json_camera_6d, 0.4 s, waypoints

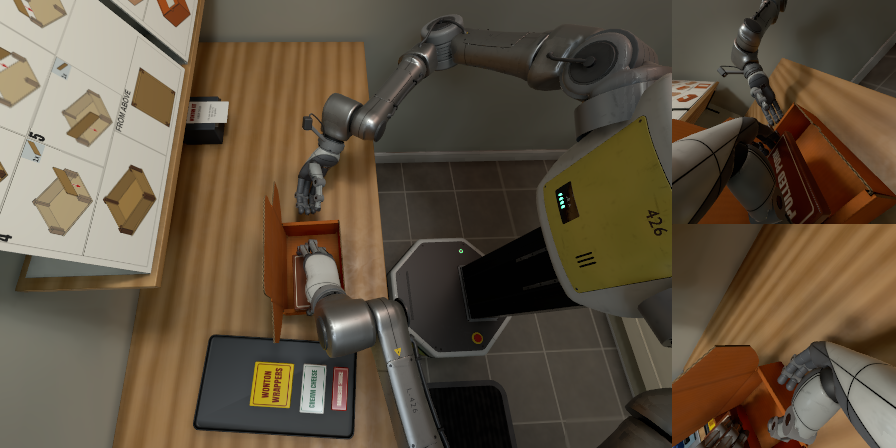R -64 -42 766, -2 99 -12, -55 9 83, 47, tips 13 19 134, 25 82 136, 6 82 136, -11 83 132. L -54 126 699, -36 32 88, 7 94 -32, 104, tips 8 20 129, 25 -118 131, 7 -117 132, -11 -114 131. Base. Camera 814, 3 -34 -94
{"right": {"position": [-0.064, -0.042, 0.766], "rotation": [-0.838, -0.087, -0.539, -0.546, 0.088, 0.833], "gripper": 0.047, "thumb": [0.013, 0.019, 0.134], "index": [0.025, 0.082, 0.136], "middle": [0.006, 0.082, 0.136], "ring": [-0.011, 0.083, 0.132]}, "left": {"position": [-0.054, 0.126, 0.699], "rotation": [0.931, 0.054, 0.362, 0.070, 0.945, -0.320], "gripper": 0.104, "thumb": [0.008, 0.020, 0.129], "index": [0.025, -0.118, 0.131], "middle": [0.007, -0.117, 0.132], "ring": [-0.011, -0.114, 0.131]}, "base": [0.000, 0.000, 0.000]}

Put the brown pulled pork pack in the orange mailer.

{"right": {"position": [-0.064, -0.043, 0.766], "rotation": [-0.838, -0.087, -0.539, -0.546, 0.089, 0.833], "gripper": 0.047, "thumb": [0.014, 0.020, 0.134], "index": [0.025, 0.082, 0.136], "middle": [0.006, 0.082, 0.136], "ring": [-0.011, 0.083, 0.132]}, "left": {"position": [-0.057, 0.108, 0.768], "rotation": [0.928, 0.056, 0.368, 0.068, 0.946, -0.316], "gripper": 0.104, "thumb": [0.006, 0.000, 0.134], "index": [0.023, -0.104, 0.135], "middle": [0.006, -0.111, 0.133], "ring": [-0.011, -0.112, 0.132]}, "base": [0.000, 0.000, 0.000]}
